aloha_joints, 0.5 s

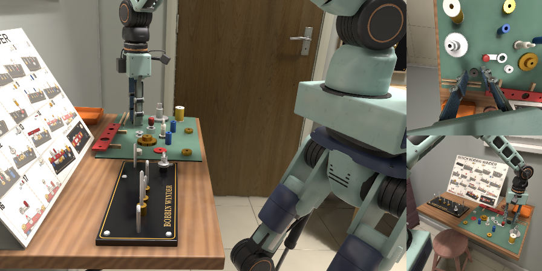R joints 23 57 -40 87 43 52 -74, 402 -417 830, 0 0 -100, 5 100 0, 37. Torso joints 359. Base. Camera 689 492 1137, -46 -81 -35, -88 47 7
[0.394, 0.995, -0.690, 1.525, 0.748, 0.904, -1.293, 0.27, 0.359, 0.000, 0.000, 0.000]

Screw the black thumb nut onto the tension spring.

[0.387, 1.010, -0.706, 1.522, 0.772, 0.909, -1.307, 0.15, 0.361, 0.000, 0.000, 0.000]
